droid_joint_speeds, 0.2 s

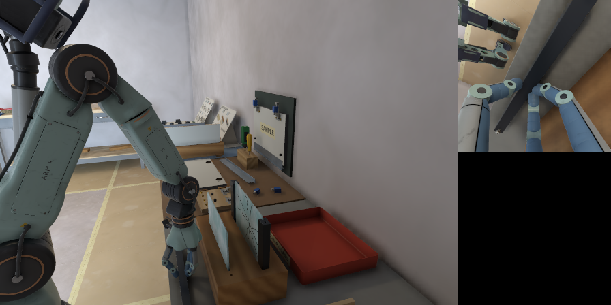R joints -20 11 133 -14 28 34, 291 104 824, -1 -6 -100, 100 -2 -1, 11, tips 0 -29 146, 5 1 146, -5 2 146. Torso joints 188. Base. Camera 239 -539 1374, 26 92 -30, 96 -28 -2

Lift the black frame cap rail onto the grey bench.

[0.00, 0.01, 0.01, -0.01, -0.03, 0.01, 0.88, 0.000, 0.000, 0.000, 0.000, 0.000, 0.000, 0.000, 0.000, 0.000, 0.000, 0.000, 0.000, 0.00]
